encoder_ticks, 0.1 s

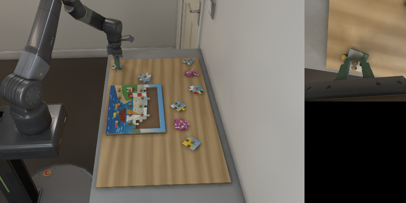R joints -59 52 79 0 49 44, 401 437 32, 0 0 -100, 25 -97 0, 27. Torso joints 506. Base. Camera 521 -913 975, 4 74 -67, 100 -6 -1
1379,2641,2942,2045,2609,2553,27,506,0,0,2048

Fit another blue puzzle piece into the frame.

1380,2640,2944,2046,2606,2551,27,506,0,0,2048
